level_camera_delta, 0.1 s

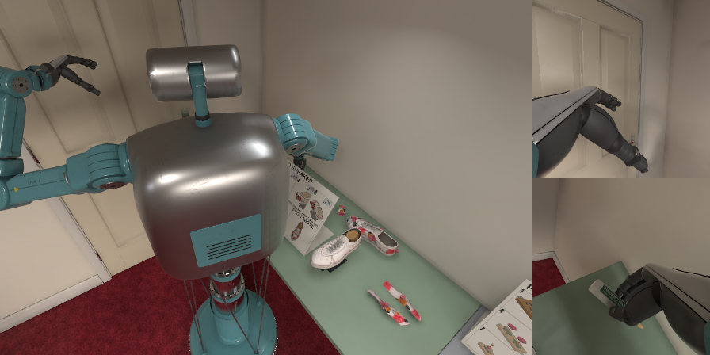R 193 970 1179, -7 99 -15, 57 16 80, 15, tips 15 32 124, 22 62 125, 4 62 125. L -535 349 872, 61 59 53, 33 41 -85, 96, tips 15 12 123, 21 -106 124, 4 -106 125. Base. Camera 1038, 1 65 76, 100 -2 0

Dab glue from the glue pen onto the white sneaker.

R500523501500501499486t502524491i499483493m500492497 L500500500 B500500500
